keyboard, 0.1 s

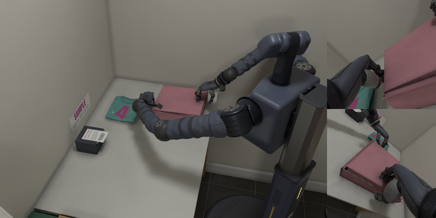R 228 1167 1502, -7 100 2, -95 -7 29, 45, tips 15 17 124, 21 77 125, 4 76 125, -12 78 122, -27 80 109. L -63 1211 1526, 16 89 43, -13 45 -88, 0, tips 13 -40 123, 22 -48 125, 4 -50 125, -13 -51 122, -27 -53 109. Base. Camera 1264, 0 63 77, 100 0 0

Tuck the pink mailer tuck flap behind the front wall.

R> f2 middle 0 1 0
